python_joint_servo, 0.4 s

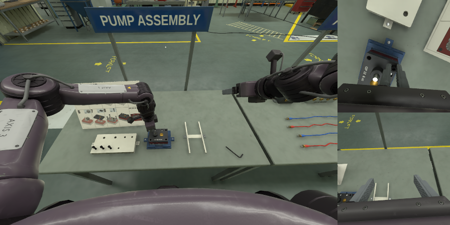R joints 120 88 -94 136 -75 -12 -46, 477 -298 366, 70 6 -71, 8 -100 0, 92. L joints 93 23 -113 92 -68 1 85, 476 90 84, 0 1 -100, 96 27 0, 11. Torso joints 850. Base. Camera 131 -4 675, 62 -2 -78, -4 -100 0
right.servo_j([2.093, 1.529, -1.637, 2.378, -1.303, -0.206, -0.811])
right.gripper.move(0.092)
left.servo_j([1.622, 0.401, -1.981, 1.610, -1.184, 0.025, 1.478])
left.gripper.move(0.011)
torso.move(0.850)
base.move(0.000, 0.000, 0.000)

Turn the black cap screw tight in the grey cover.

right.servo_j([2.094, 1.531, -1.638, 2.378, -1.303, -0.206, -0.813])
left.servo_j([1.722, 0.358, -2.117, 1.638, -1.072, 0.102, 0.642])
left.gripper.move(0.000)
